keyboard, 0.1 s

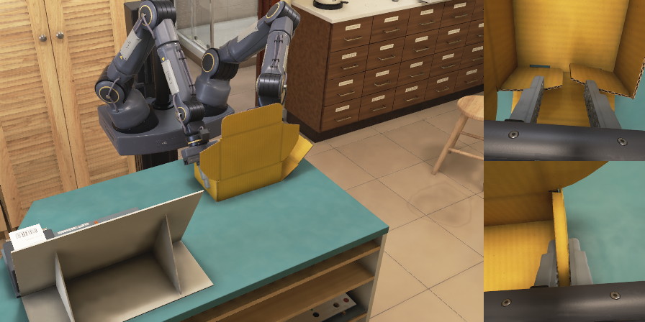R -80 966 1368, 29 81 -51, -87 0 -49, 9. L 96 923 1496, 1 100 0, -47 1 88, 44. Base. Camera 1884, 1 54 84, 100 -2 0

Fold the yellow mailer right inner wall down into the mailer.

R> f5 w1 x2
